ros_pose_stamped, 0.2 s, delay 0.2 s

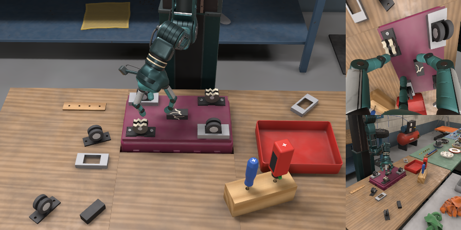R 394 -62 143, 0 -2 -100, -77 64 -1, 68, tips 0 -42 152, 37 21 152, -37 21 152. Base. Camera 1345 131 1096, -69 -10 -72, -13 99 -1
pose: {position: {x: 0.3936, y: -0.0624, z: 0.1430}, orientation: {x: 0.423, y: -0.906, z: 0.007, w: 0.003}}
gripper: {position: 0.0678}
thumb: {thumb_x: 0.0000, thumb_y: -0.0417, thumb_z: 0.1517}
index: {index_x: 0.0367, index_y: 0.0212, index_z: 0.1523}
middle: {middle_x: -0.0368, middle_y: 0.0213, middle_z: 0.1519}
base: {forward: 0.0000, left: 0.0000, turn_left: 0.000}

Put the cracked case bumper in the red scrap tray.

pose: {position: {x: 0.3491, y: 0.0047, z: 0.1202}, orientation: {x: 0.526, y: -0.850, z: 0.002, w: -0.001}}
gripper: {position: 0.0682}
thumb: {thumb_x: 0.0000, thumb_y: -0.0411, thumb_z: 0.1517}
index: {index_x: 0.0364, index_y: 0.0217, index_z: 0.1523}
middle: {middle_x: -0.0372, middle_y: 0.0212, middle_z: 0.1520}
base: {forward: -0.0002, left: 0.0000, turn_left: 0.000}
